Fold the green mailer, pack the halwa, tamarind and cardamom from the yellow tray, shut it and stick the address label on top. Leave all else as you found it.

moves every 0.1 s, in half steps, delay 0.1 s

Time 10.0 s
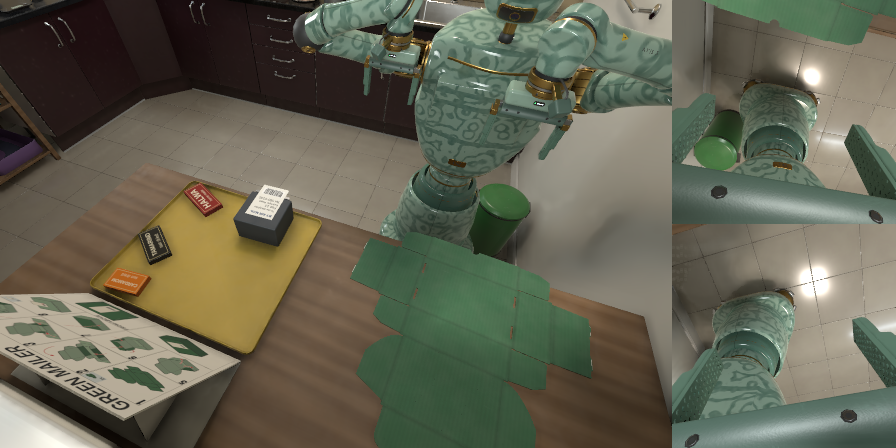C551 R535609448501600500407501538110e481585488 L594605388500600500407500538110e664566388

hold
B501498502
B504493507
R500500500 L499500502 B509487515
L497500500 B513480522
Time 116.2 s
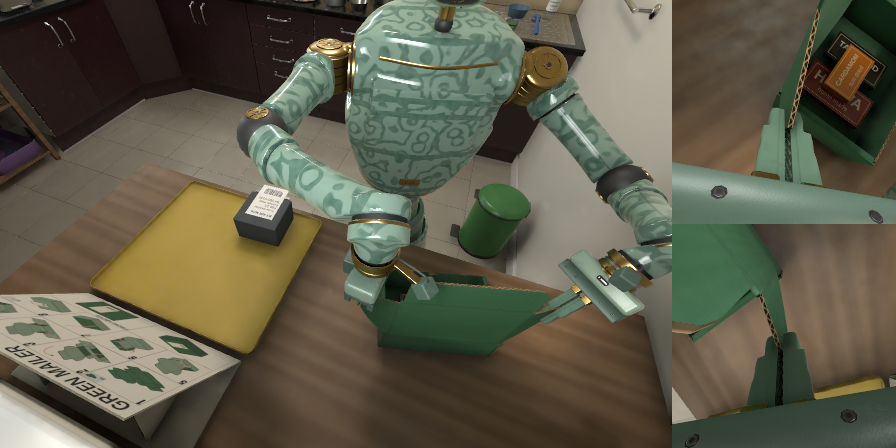C551 R518632313505600499449502414002e467585369 L594639309444580476460499592002e661620379

R523502526497568500500 L479500529497434500500e507512513
R524502524497568500500 L476500527497436500500e493510499
R527502521497568500500 L474502523497436500500e476512486
R528504520496568499500 L472504519496436502500e460514476
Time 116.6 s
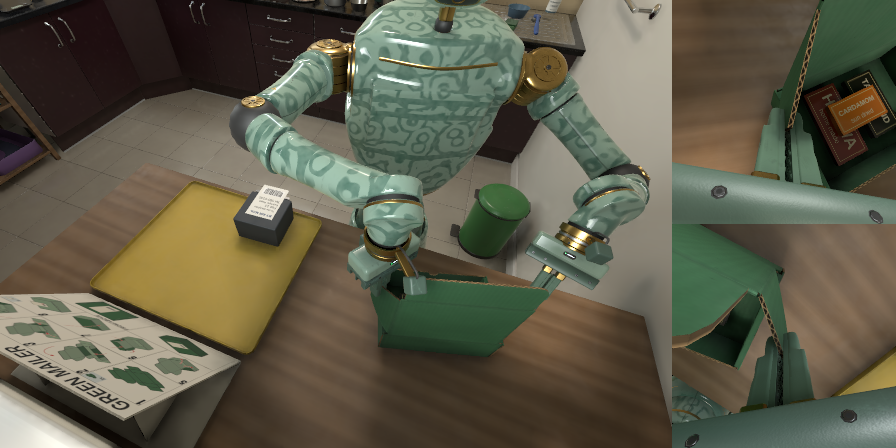C551 R522632318503600494414500448002e465580370 L590639315463579451421501562002e663623383

R529506518493566497500 L471504517492434504500e446520472
R529508518488566496500 L470508515488436506500e433528475
R529512521481562495500 L472512516481440508500
R524520524471554495500e499492502 L477516520473446509500
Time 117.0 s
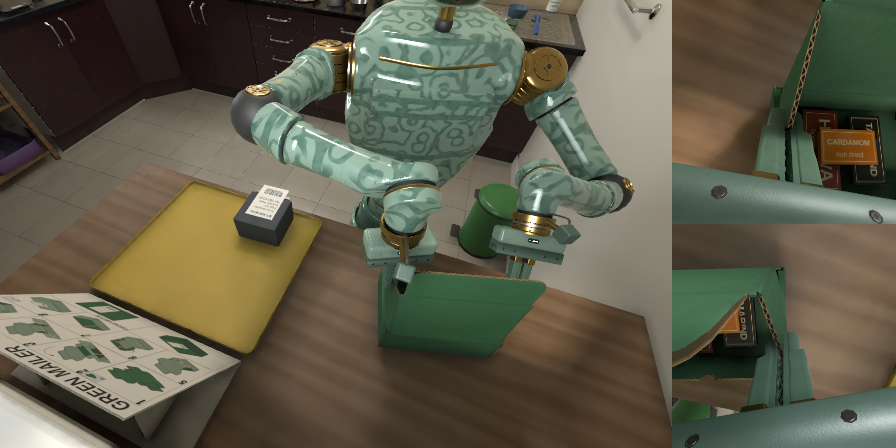C551 R528633322500599487400500494002e467575370 L584640319489574434402501518002e653627378

R514530534458530497500 L488526524458468507500e481544523
R503540541448508501500 L499534527446492503500e533524539
R499544540447494506500 L509536527446508497500e557504541
R495540535454488506500 L511534522451512494500e551496533
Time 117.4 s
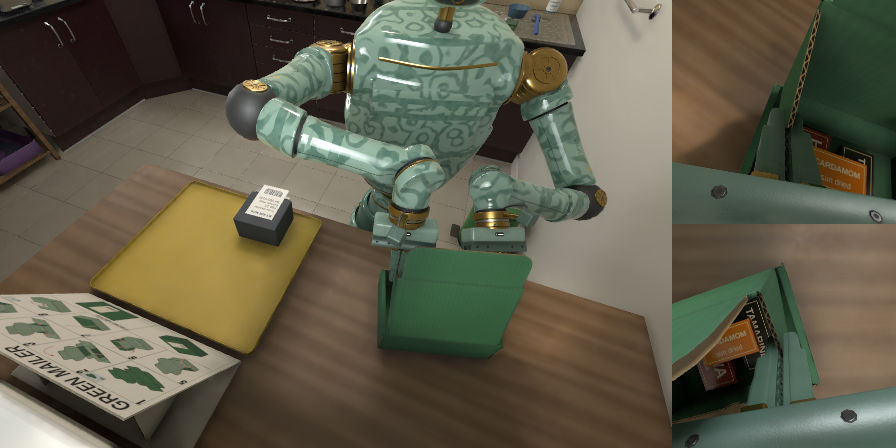C551 R532639328496591459402504517002e465574371 L581645324502551414400495495002e649635382

R497526520472490506500 L507522511469508493500
L505508504
hold
R499500502501500498500
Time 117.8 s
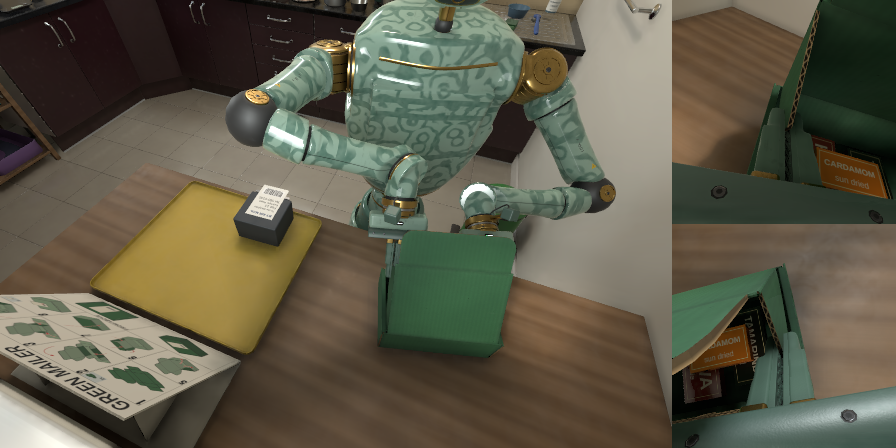C551 R531644332496579439401503511002e464578370 L582650327497530405400497503002e656635387

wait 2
R500500503501500498540
R500500503501500498540
R500500503501500498540
R500500503501500498540
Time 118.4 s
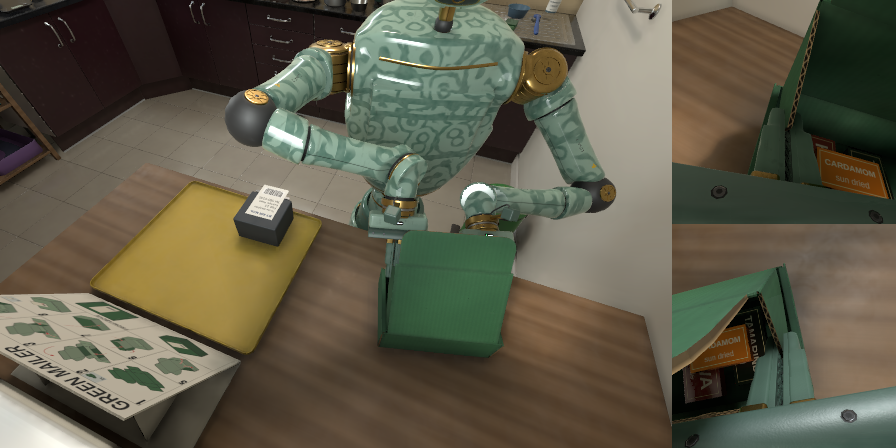C551 R531644332496579439401503510002e464578371 L582650327497530405400498503002e656635387

R500500503501500498540
R500500500500500500540
R500498500500500500528
R500498500
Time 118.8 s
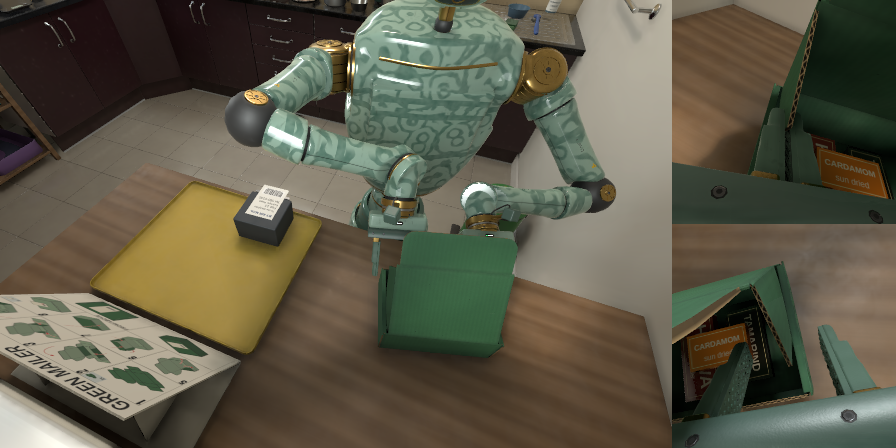C551 R531645333496579439401503510069e464578371 L582650327497531405400498502002e656635387

R496492505
R483464527503494505500
R466432552507484511500
R443428552515470520500
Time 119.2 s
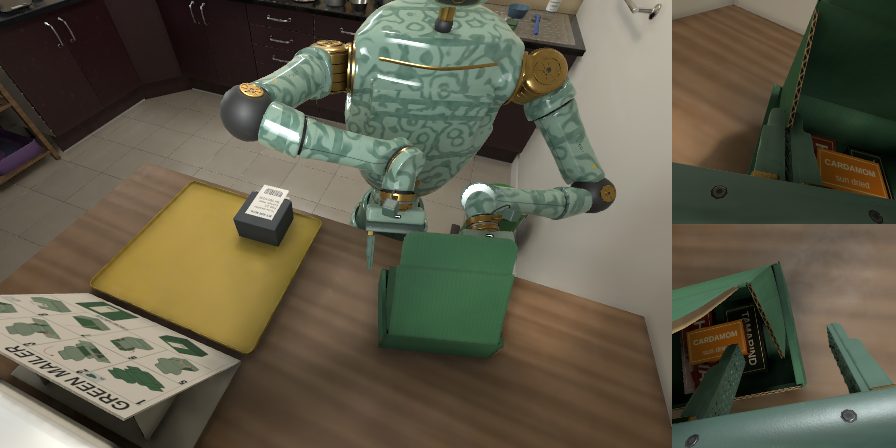C551 R529640336496580440400501507070e462576372 L582650327497531405400498502002e656635387

R430440533523458529500
R442442515529446534500
R466430504532436533500
R496414492533426532500
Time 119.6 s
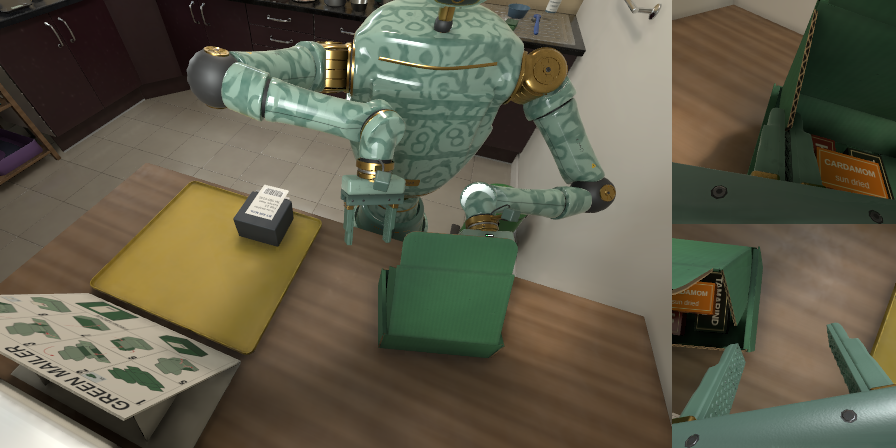C551 R517626342497588453405483473070e449566382 L582650327497531405400498502002e656635387

R522406482535422530500
R553418469532422528500
R578440457527428524500e597482447
R598472448520440516500e613502439
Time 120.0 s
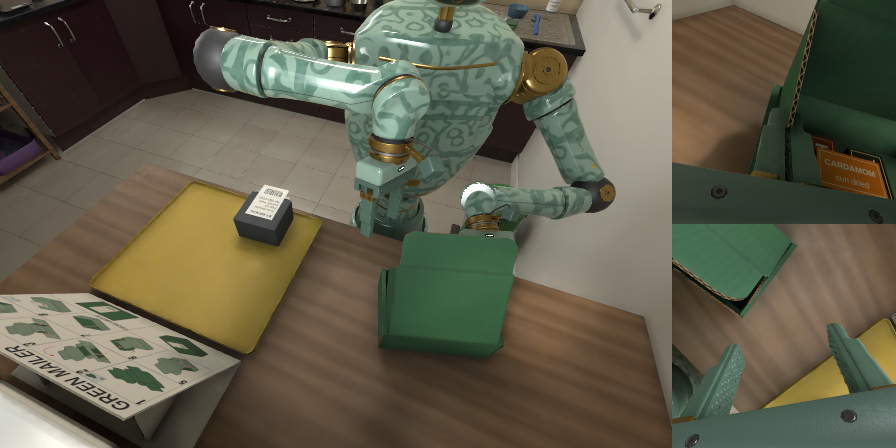C551 R521611339499596471433478429070e454558382 L582650327497531405400498502002e656635387

R610496442512454510500e622520441 L500498500497500500500
R614510440507460508500
R616514442505462507500
R612516446505462507500
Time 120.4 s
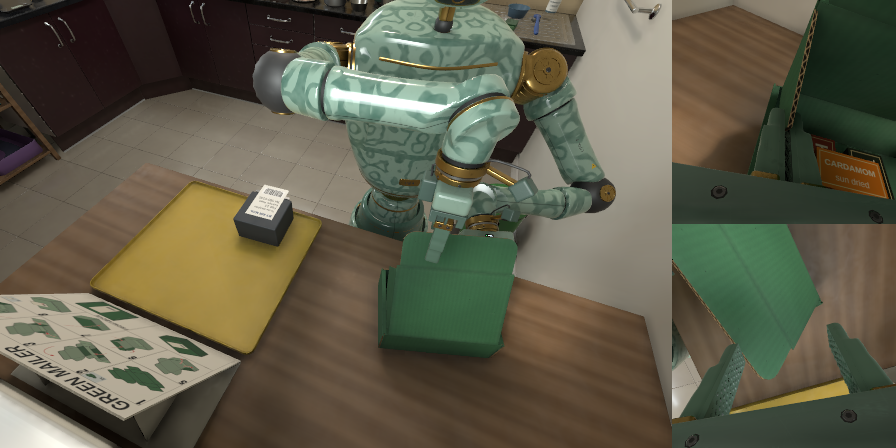C551 R546608326499599484470484406070e479561370 L582650327497531405400498502002e656635387

R604522460503466505500
R569532497500478503500
R532544531
R506552541496498499500
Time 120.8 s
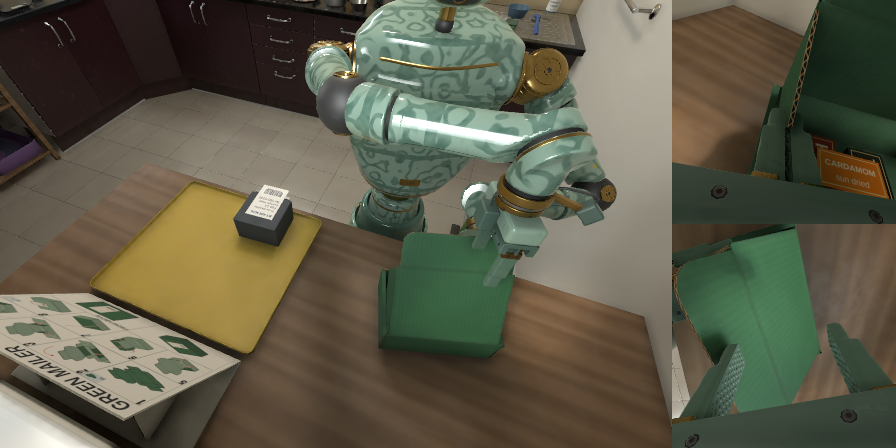C551 R564614322498599487490487401070e503568366 L582650327497531405400498503002e656635387

R501558537493500499500
R501566518486500502500
R498568499480500502500
R496560479476500501500
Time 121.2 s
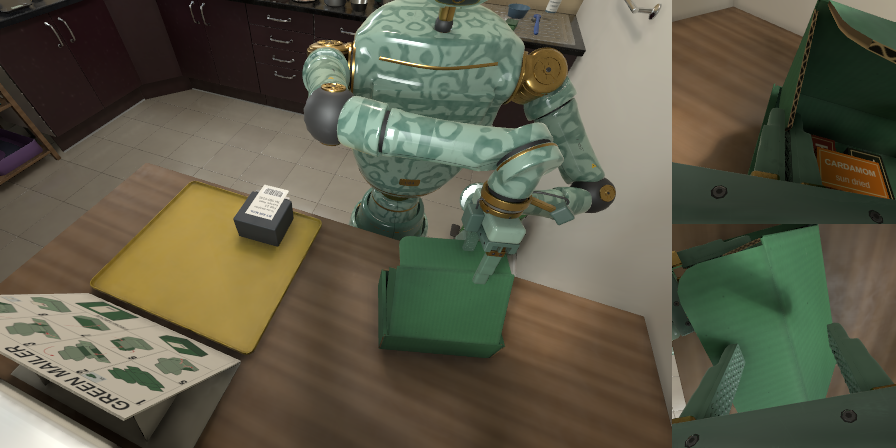C551 R565625327498598480491480402071e498572365 L582650327497530405400498502002e656635387

R495542471476500501500
R497498495492502501500
R499458527510502500500
R500458528513500500500
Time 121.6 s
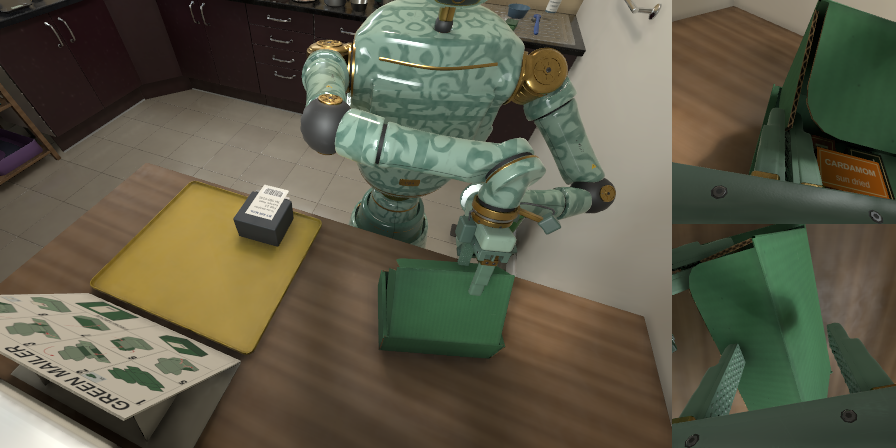C551 R565629326498596472491472404070e497576364 L582650326497530405400498502002e656635387

R500482513
hold
R498500499500502500500
R500498500 L499498502500500500518
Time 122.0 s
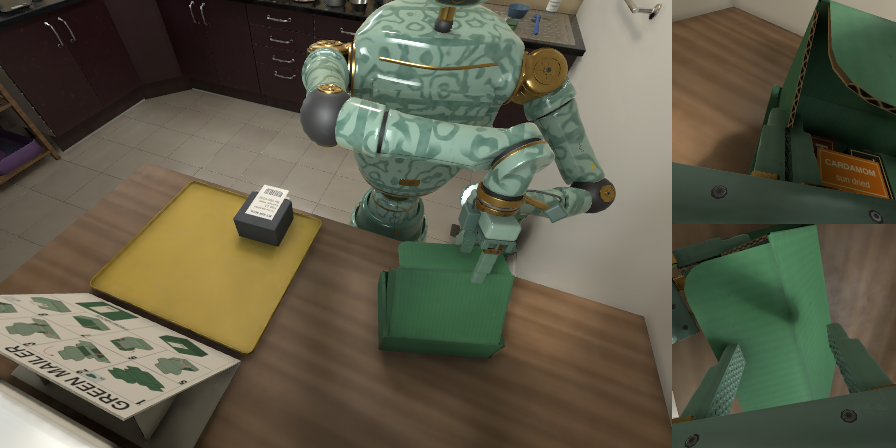C551 R565626328498597476491476403070e497572365 L582650327497530405400498502002e656635387

hold
hold
hold
L503500505501502498500
R498500499500494500500 L521502525506514492500
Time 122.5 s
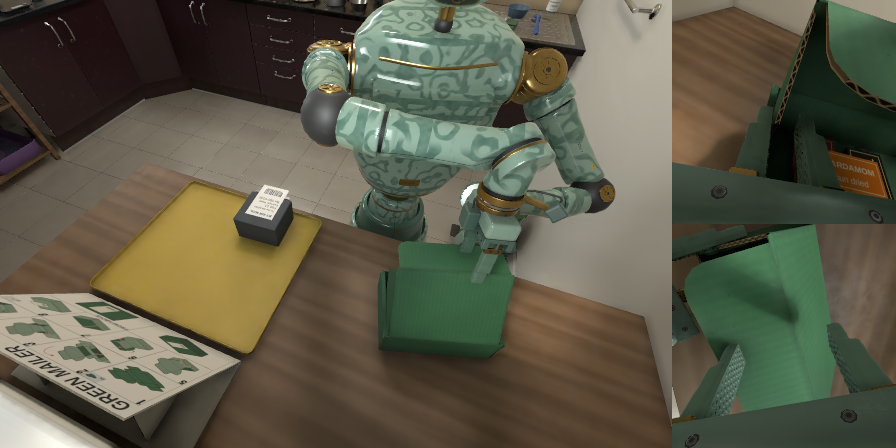C551 R565625328498597477490476403070e497572365 L582650327497530405400498502020e655635387

R495502496498490499500 L543502539513528484500
R497502497497492500500 L569500522528546474500
R499504502 L583498495542560464500
R500506503497500500500 L578492473548560456500
